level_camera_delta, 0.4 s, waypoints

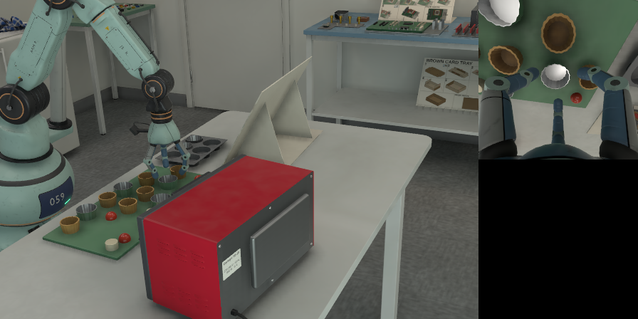R -240 707 1595, 1 100 1, 73 -1 69, 69, tips 0 -42 146, 37 21 146, -37 21 146. Base. Camera 1520, -2 40 92, 100 5 0

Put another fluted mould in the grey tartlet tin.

R500501493499500500501t500500500i500500500m500500500 B500500500
